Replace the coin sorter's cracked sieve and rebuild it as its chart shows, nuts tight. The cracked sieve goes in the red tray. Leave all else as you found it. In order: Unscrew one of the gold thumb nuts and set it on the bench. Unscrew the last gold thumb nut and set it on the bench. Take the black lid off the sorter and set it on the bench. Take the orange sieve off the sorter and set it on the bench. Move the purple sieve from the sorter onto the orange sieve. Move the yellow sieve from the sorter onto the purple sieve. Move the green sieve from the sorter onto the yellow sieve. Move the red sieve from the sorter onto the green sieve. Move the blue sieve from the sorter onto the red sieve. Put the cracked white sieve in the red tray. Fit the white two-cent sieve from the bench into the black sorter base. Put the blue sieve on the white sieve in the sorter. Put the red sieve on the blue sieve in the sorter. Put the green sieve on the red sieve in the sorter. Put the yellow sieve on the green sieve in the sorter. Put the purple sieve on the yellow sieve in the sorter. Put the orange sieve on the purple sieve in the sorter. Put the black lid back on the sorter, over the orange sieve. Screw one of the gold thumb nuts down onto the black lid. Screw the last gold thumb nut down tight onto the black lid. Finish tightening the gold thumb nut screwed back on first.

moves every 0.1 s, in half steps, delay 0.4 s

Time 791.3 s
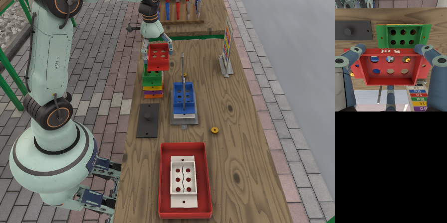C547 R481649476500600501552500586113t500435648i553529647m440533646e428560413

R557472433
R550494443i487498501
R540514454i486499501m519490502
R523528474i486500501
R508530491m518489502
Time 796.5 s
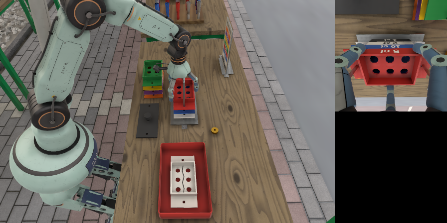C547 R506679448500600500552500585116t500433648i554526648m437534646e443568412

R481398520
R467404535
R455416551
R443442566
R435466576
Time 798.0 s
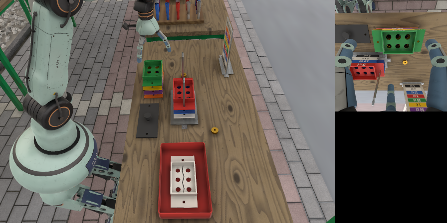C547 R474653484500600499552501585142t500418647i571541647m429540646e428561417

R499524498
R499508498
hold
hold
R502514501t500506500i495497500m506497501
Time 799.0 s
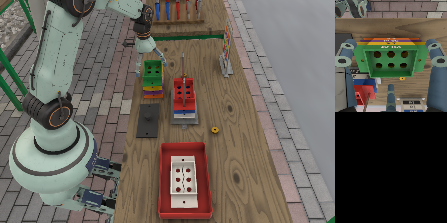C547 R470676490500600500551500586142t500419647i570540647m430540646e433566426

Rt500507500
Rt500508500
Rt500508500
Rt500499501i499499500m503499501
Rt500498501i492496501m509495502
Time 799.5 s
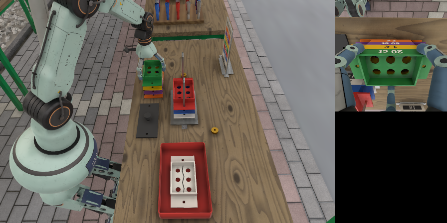C547 R470682490500600500550500586120t500434646i557532646m437536646e435568428

Rt500503501i486492502m516491503
Rt500508501i484491502m517490503
Ri487494501m516491502
Rt500509500i489498500m517490501
Ri491500500
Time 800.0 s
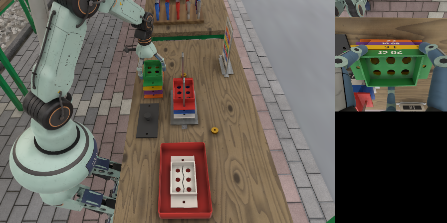C547 R470682490500600500551500586118t500438647i559534647m438536647e435568428

Ri491501500m517489502
Ri490501500m516489502
Rm516488502
hold
hold
R500484500
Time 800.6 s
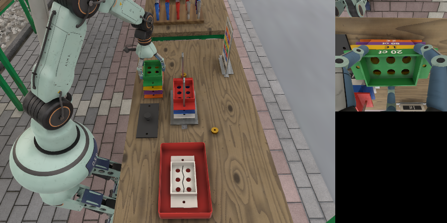C547 R470682490500600500551500586110t500441647i554528648m440535647e435568428

R501464498i491502500m516487502
R506440492
R514420483
R524410470499502498500
R535408458
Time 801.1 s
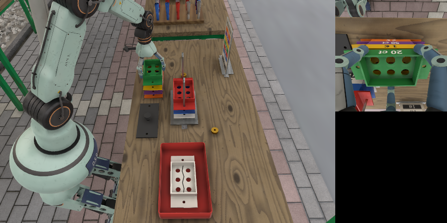C547 R470680490500600500551500586110t500441647i553528648m439535647e434568428

R542416452
R546422446
R551428441498502501500
R554434436
R555440433
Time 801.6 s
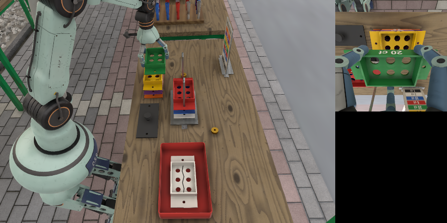C547 R476658482500600501551499586110t500441647i552529648m438534647e429562418

R559446432t499507500i493502500
R560456429500502500500
R562466429
R554490438498502499500
R541512450
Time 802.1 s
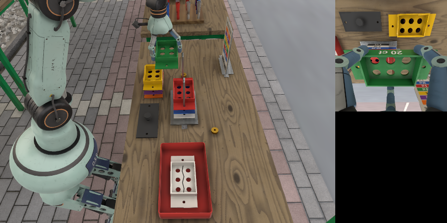C547 R491639465500600500552500585110t500441647i552529648m438534647e427559409

R525526472
R509532489
R501522498
hold
hold
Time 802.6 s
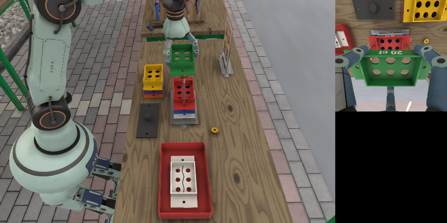C547 R505636449500600500553500585110t500441647i552530648m438534647e430560405

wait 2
R499504502500498500500
R499508502t499507500i494503500m517487502
R498508501500498500500
R500508500
R500508500
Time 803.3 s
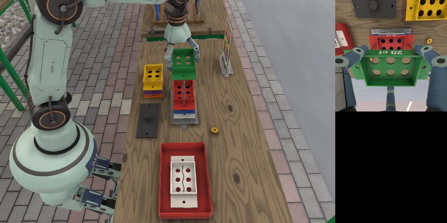C547 R505639448500600500553500585110t500441647i552530648m438534647e431560406

R500510500
R500510500
R500508500
R500508500
R500510500
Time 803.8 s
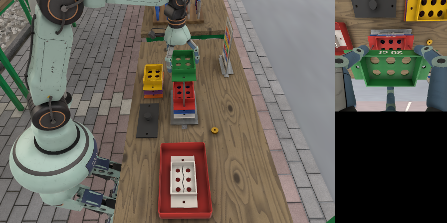C547 R505642448500600500552500585111t500441647i552530648m438534647e431560406

R500510500
R500508500
R500508500
R499508498
hold
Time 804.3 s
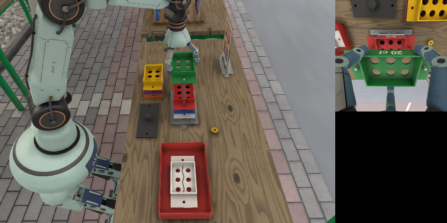C547 R505645448500600500552500585111t500441647i552530648m438534647e432561406

R500502500
hold
hold
R500516500
R500536500
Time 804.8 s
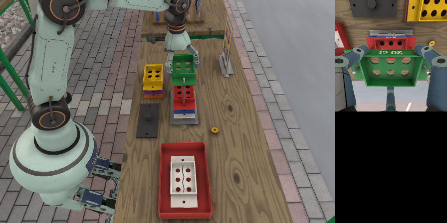C547 R505647448500600500552500585111t500441647i552530648m438534647e432561406

R500562500
R500582500t499506500i493504500m517486502
R500586500
R500578500i491494501m519491502
R500556500
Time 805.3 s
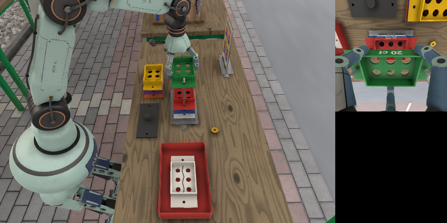C547 R505651448500600500552500585111t500441647i552530648m438534646e433561407

R500534500
R498516501t500507500i491499500m517490502
hold
Ri491502500m516488502
hold
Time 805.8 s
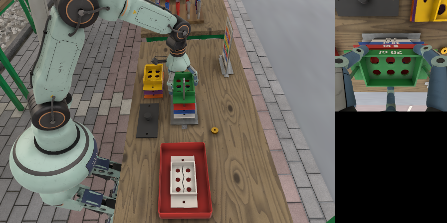C547 R505671448500600500552500585109t500441647i552527648m438535647e440565410

Rt500505500i494501500m512491502
Rt500502500i498500500m504497501
R500498500t500499500i501500500m500501500
R502496499t500497500i503501500m498502500
R502494499t500495500i505503500m497502500
R500484500t500479499i520514499m491505500
R498468501t500481500i518513499m493504501
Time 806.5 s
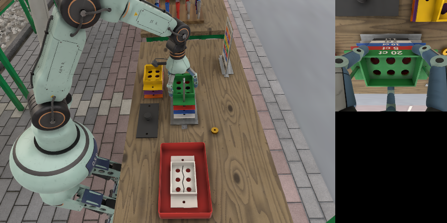C547 R505673448500600500552500585109t500441647i551526648m437536646e440566410

R498444501t500485499i513510498
R497422503
R491410511m501499500
R480408523i500501500
R466418540i500501500
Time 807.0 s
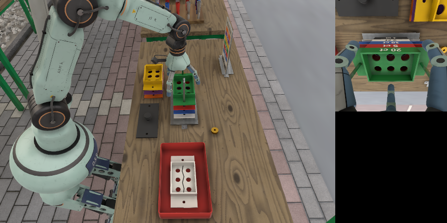C547 R505668448500600500552500585142t500421647i569538648m428541646e439565410

R456434553
R446454564
R441476572
R437498576
R437518574
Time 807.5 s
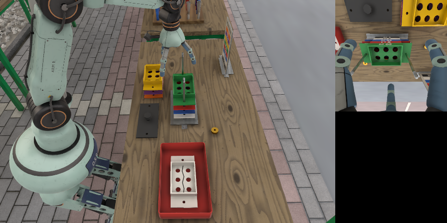C547 R499645455500600500552500585142t500418646i571541647m429541647e430560407

R442538570
R447554566502498501500
R452568556
R458578548
R469586537
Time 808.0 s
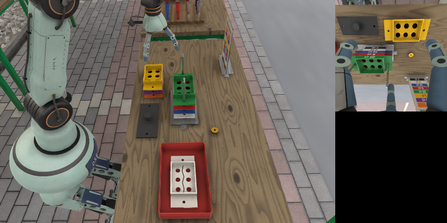C547 R483643474500600499552500585142t500418646i571541647m429541647e427559411

R477594528
R486592517
R492582509
R497562503
R498544501
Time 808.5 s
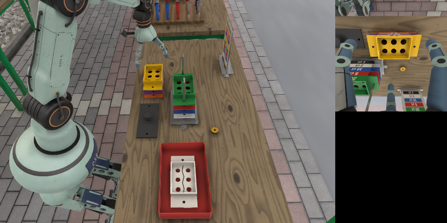C547 R471663488500600500551500586142t500418646i571541647m429541647e429562420

R500522500
hold
hold
hold
R500514500t500512500i490494500m511494500
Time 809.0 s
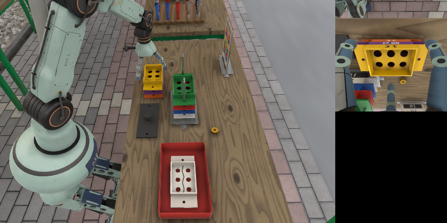C547 R470681490500600500551500586142t500418647i571541647m429541647e434567428

R500528500
R502534499500498500500t500511500i491495500m510495500
R502530501t500507499i491495499m509495499
R500520500t500506500i491495500m498501500
Rt500494500i490495500
Rt500496500i498500500m505497501
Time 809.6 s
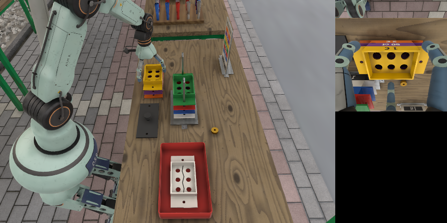C547 R470684489500600500551500586129t500427647i563536647m437536647e435569429

Rt500501501i494497501m513493501
Rt500510502i489494501m519489502
Rt500512502i486493501m519490501
hold
hold
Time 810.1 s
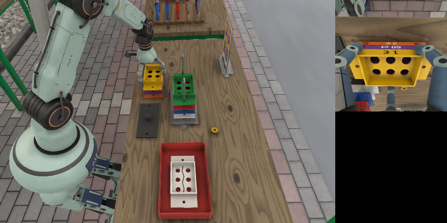C547 R470688489500600500551500586120t500429647i553530647m437536646e436570431

hold
hold
R500486500i487498501
R502468499
R503442497
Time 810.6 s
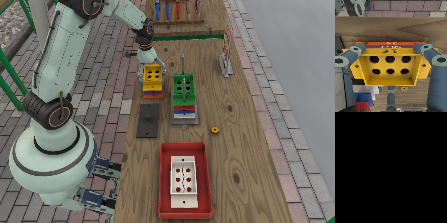C547 R470688489500600500551500586112t500435648i553526647m441534646e437570431

R508424491i486499500
R516410483
R522408475
R529410466500502500500
R535414458
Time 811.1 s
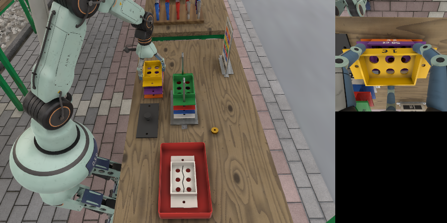C547 R471679489500600500550500586112t500435648i553526648m441534646e434568428

R542420452i486500500
R545426449i486501500
R550430443
R551436441t500505501
R554442438498502499500
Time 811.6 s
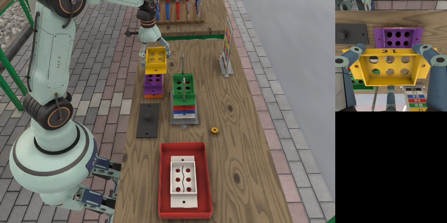C547 R478655480500600501551499586112t500435648i553526648m440534646e429561416

R555452435
R561460431
R561472431m520490502
R551496441
R539518455
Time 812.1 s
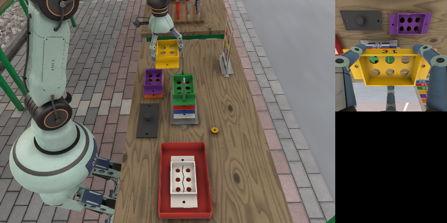C547 R492638464500600500552500586112t500435648i552526648m440534646e427559408

R520530477
R508530491
R501520498
R500506500
Ri487501500
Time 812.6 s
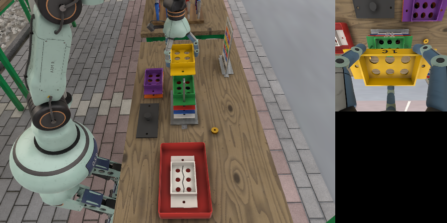C547 R505636449500600500552500585112t500435648i552527648m440534646e430560406

Rt499505500
R500500500t499505500m521491502
R500504500i488496500m519490502
R498506501
R498508501
R500508500500498500500i488498500
R500510500t500506501
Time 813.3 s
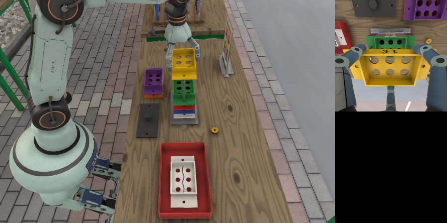C547 R506639448500600500552500585112t500436648i552527648m440534646e431560406

R500510500i487499500
R500510500
R500510500i487500500
R500510500
R500508500
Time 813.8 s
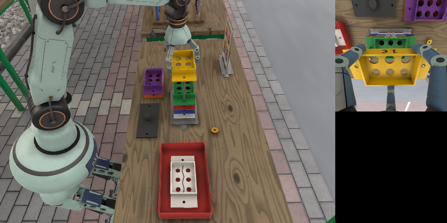C547 R506642449500600500551500586111t500436648i552525648m440534646e432561406

R500508500m519489501
R500508500
R500510500
R500510500
hold
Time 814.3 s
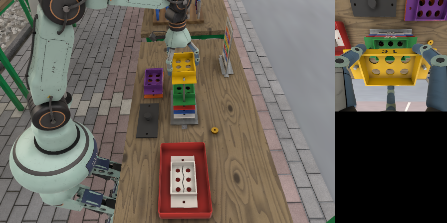C547 R506645449500600500551500586111t500436648i552526648m440534646e432561406

hold
hold
R500512500
R500528500i487501500
R500548500500502500500
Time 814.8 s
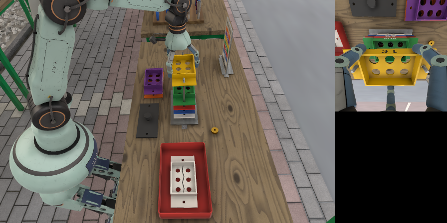C547 R506647449500600500551500586111t500436648i552526648m440534646e433561407

R500562500
R500564500
R500556500
R500540500
R500524500
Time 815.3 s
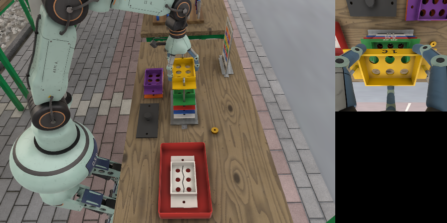C547 R506653449500600500552500586111t500436648i552526648m440534646e434562407

R500510500
hold
hold
Rt500502500i494500500m510495501
Rt500499500i500500501m500500501
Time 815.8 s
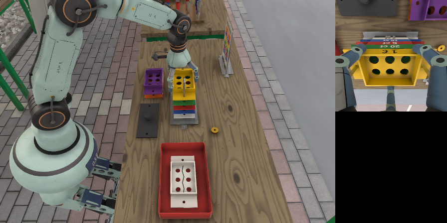C547 R506666449500600500552500585111t500436648i552526648m440534646e438564409

R500498500t500498500i502501500m498501500
R500494500t500496500i504502500m497502500
R500482500t500489499i513509499m492505500
R500468500t500485499i520515498m490506500
R499446502t500487499i515512499m494504500
R494428508i507507499
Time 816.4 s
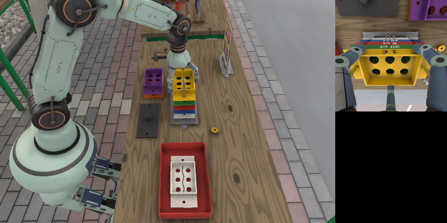C547 R506666449500600500552500585115t500434648i553526648m437535646e438564409

R478422523
R462428541i499500500
R450440557
R441456568
R437476574
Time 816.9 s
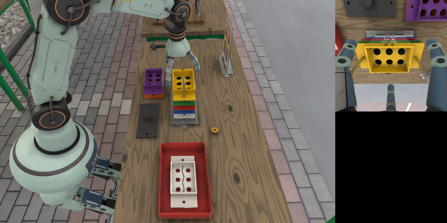C547 R504653450500600500552500585142t500418647i572541647m428541646e434562408

R435494576
R437516574
R438534571
R446554564
R452572556
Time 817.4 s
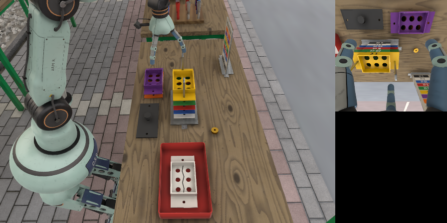C547 R489640467501600499552500585142t500418647i571541647m429541646e427559408

R463584543
R471592534
R480596525
R486598517502498499500
R490594509
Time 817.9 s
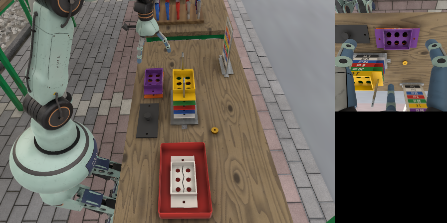C547 R474654484500600499552500585142t500418647i571541647m429541646e428561416

R495584506
R499564502
R500544500
R500522500
hold
